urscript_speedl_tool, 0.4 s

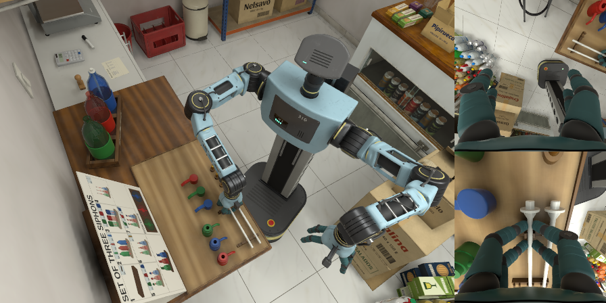R 82 1135 464, 0 100 0, 87 0 49, 3, tips 19 -9 131, 19 9 130, -19 9 131, -19 -10 131. L 349 876 232, 0 100 0, -77 0 64, 112, tips 19 66 131, 19 -66 131, -19 -66 131, -19 66 131. Base. Camera 1165, 5 84 54, 100 -7 0

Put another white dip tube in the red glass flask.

speedl(in_tool([0.003, 0.000, 0.000, 0.00, 0.00, 0.00]), a=5) # right
rq_move(255) # right
set_thumb([0.000, 0.000, 0.000]) # right
set_index([0.000, 0.000, 0.000]) # right
set_middle([0.000, 0.000, 0.000]) # right
set_ring([0.000, 0.000, 0.000]) # right
speedl(in_tool([0.000, 0.000, 0.000, 0.00, 0.00, 0.00]), a=5) # left
rq_move(0) # left
set_thumb([0.000, 0.000, 0.000]) # left
set_index([0.000, 0.000, 0.000]) # left
set_middle([0.000, 0.000, 0.000]) # left
set_ring([0.000, 0.000, 0.000]) # left
set_base([0.000, 0.000, 0.000])
